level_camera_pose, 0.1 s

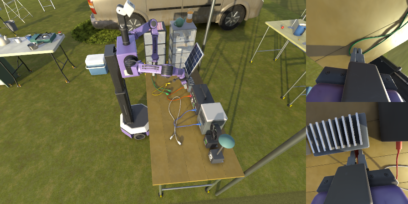R 298 1101 1160, 35 94 3, 8 0 -100, 12. L -42 1136 1427, -12 91 -39, -38 -41 -83, 2. Base. Camera 1154, -3 75 66, 100 4 0
R574775540535594503508500400012 L490784607488591461462459417002 B500500500

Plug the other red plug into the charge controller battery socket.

R577775540538593503508500400000 L491784607487591461462459417006
